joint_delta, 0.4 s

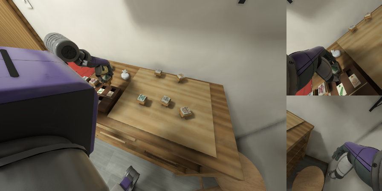R joints 68 54 -6 101 59 -90 5, 551 -371 951, 0 0 -100, 99 17 0, 46, tips 15 16 124, 23 77 125, 6 77 125, -10 40 66. L joints 5 44 56 133 57 -93 14, 338 457 900, 0 1 -100, -96 -26 -1, 37, tips 15 -20 124, 24 -72 126, 6 -72 125, -10 -43 56. Torso joints 354. Base. Head 41 50. Camera 166 50 1229, 49 42 -77, 65 -76 0

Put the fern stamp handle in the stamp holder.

R500500499500499500500501t500500500i500499500m500499500r500500500 L477459541482475502483485t501479495i499511498m500511496r500500500 B500500500
